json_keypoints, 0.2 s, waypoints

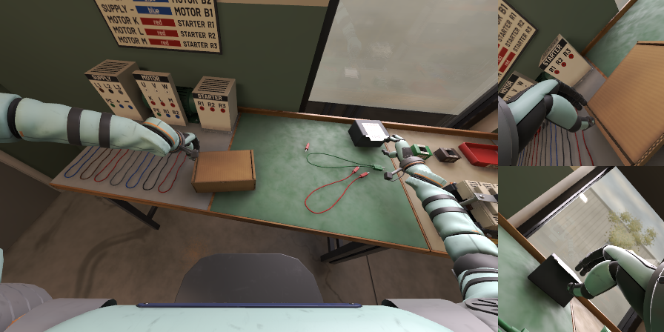R 572 -561 934, 76 -4 -65, 65 -4 76, 26, tips 13 20 104, 18 58 105, 4 59 105. L 481 190 992, 3 -2 -100, -100 9 -3, 24, tips 13 -21 105, 17 -58 105, 3 -58 105. Base. Head 0 50. Camera 99 -1 1435, 59 0 -80, 0 -100 0
{"right": {"points": [481.0, -556.5, 1012.7, 556.8, -560.3, 917.0, 586.5, -561.8, 951.4], "thumb": [13.0, 20.4, 104.2], "index": [17.7, 58.4, 105.1], "middle": [3.5, 58.5, 105.0]}, "left": {"points": [477.4, 191.7, 1111.7, 458.7, 191.8, 991.1, 502.7, 188.0, 992.4], "thumb": [12.9, -21.0, 104.5], "index": [17.3, -57.7, 105.4], "middle": [3.3, -57.9, 105.1]}, "base": [0.0, 0.0, 0.000], "head": [0.001, 0.874]}

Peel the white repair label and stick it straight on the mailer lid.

{"right": {"points": [482.7, -553.2, 1013.8, 557.9, -556.5, 917.6, 587.9, -557.9, 952.0], "thumb": [13.1, 20.6, 104.0], "index": [17.6, 58.3, 105.6], "middle": [3.6, 59.3, 105.6]}, "left": {"points": [478.6, 193.8, 1112.0, 460.1, 193.9, 991.4, 504.0, 190.0, 992.7], "thumb": [13.0, -21.4, 104.5], "index": [17.3, -57.3, 105.4], "middle": [3.3, -58.2, 105.1]}, "base": [0.0, 0.1, 0.000]}
